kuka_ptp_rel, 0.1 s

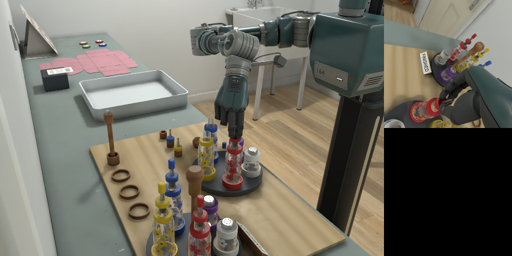R joints 82 28 -77 112 66 -70 35, 484 91 195, 1 1 -100, 65 76 1, 4, tips 14 35 124, 24 55 125, 6 52 124, -10 41 60, -21 40 55. Torso joints 625. Base. Camera 930 747 621, -39 -79 -47, -90 44 0

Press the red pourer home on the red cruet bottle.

PTP_REL {A1 0.63, A2 -0.02, A3 0.56, A4 0.09, A5 0.79, A6 -0.61, A7 -0.01}
GRIP(4.0)
SET_thumb({thumb_x 0.0, thumb_y -4.5, thumb_z 1.0})
SET_index({index_x 0.5, index_y 4.0, index_z 0.5})
SET_middle({middle_x 0.0, middle_y 5.0, middle_z 0.5})
SET_ring({ring_x 0.0, ring_y -0.1, ring_z 1.2})
SET_little({little_x 0.1, little_y 0.2, little_z 1.6})
